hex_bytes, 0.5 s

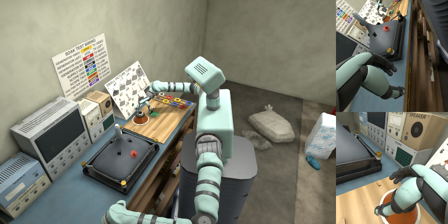R -164 981 1197, 7 82 -57, -99 0 -12, 64, tips 13 1 104, 20 78 105, 5 77 105. L -177 915 443, 1 100 0, 22 0 -97, 36, tips 13 -15 104, 20 -63 106, 6 -64 105. Base. Camera 1868, 0 63 78, 100 0 0

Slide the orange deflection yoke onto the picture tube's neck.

6579556D480080080033D8008008008008008008008008007FC7FE8018008008008D6800800800800800800800800800800800800
